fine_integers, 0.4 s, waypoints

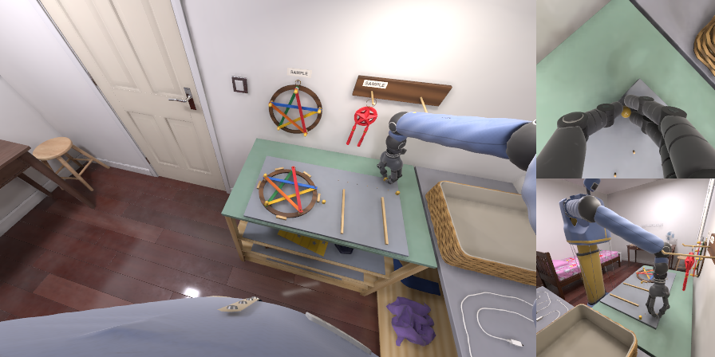R 958 -415 45, 9 -29 -95, -76 -64 12, 5, tips 0 -16 176, 15 7 176, -15 17 178. Base. Camera 133 14 886, 60 17 -78, 27 -96 -1
95771,-41517,4506,26398,-12046,3004,511,0,-1579,17637,1517,690,17639,-1517,1673,17844,0,0,0

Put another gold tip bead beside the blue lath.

94243,-38400,8137,26384,-12098,3014,0,0,-1153,17465,1517,691,17678,-1517,970,17558,-10,2,-1
